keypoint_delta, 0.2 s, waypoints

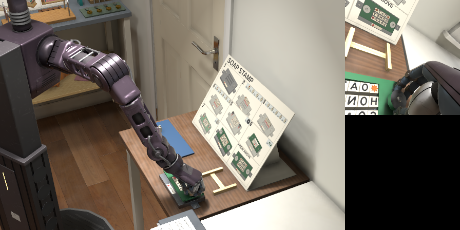R 33 1097 1156, 2 100 0, 99 -2 -16, 17, tips 6 23 103, 22 54 105, 4 52 105, -8 36 47, -18 35 43. Base. Camera 1140, -1 57 82, 100 3 0

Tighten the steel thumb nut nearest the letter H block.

R500500501514499498485500502t514528487i495482492m500486493r500500500l500499500 B500500500
